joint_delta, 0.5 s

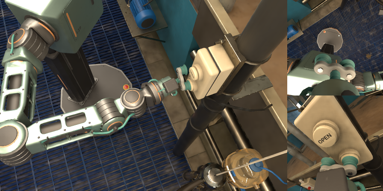R joints 114 59 68 113 -7 -1 -55, 606 -147 1339, 60 80 2, 73 -54 -41, 40. L joints 162 1 56 74 -68 -107 122, 313 -31 1511, 1 0 -100, 0 -100 0, 40. Torso joints 785. Camera 623 -524 2011, -16 35 -92, 91 42 1

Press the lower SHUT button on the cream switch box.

R517542493527511481493500 L501499501500502500500500
